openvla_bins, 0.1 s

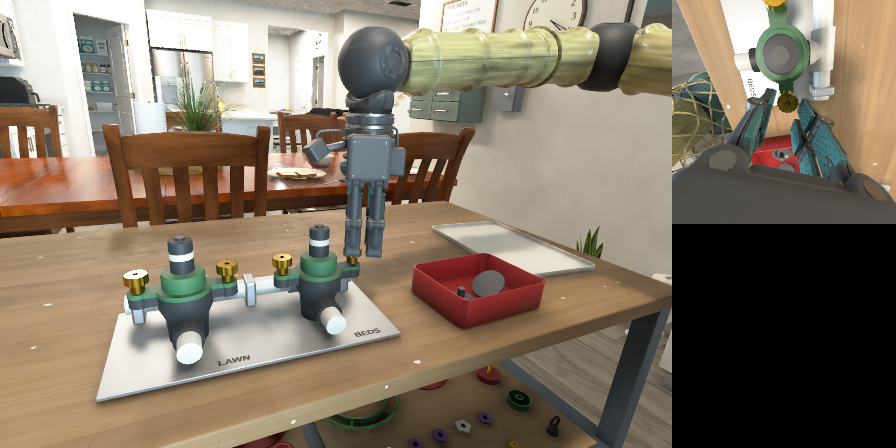R 39 21 539, -3 95 30, 4 -30 95, 31. Camera 1105, 4 -95 -31

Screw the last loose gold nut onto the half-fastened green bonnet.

127 127 130 130 92 117 71
